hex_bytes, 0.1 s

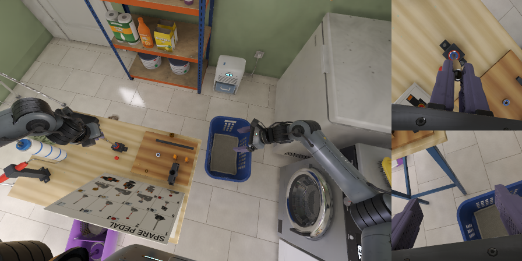R 210 750 242, -64 76 12, 30 11 95, 94. L -408 639 224, -11 96 25, 93 0 38, 13. Base. Camera 845, 0 93 36, 100 0 0

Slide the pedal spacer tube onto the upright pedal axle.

8008008008008008000007E080086E800800800E7A800800800
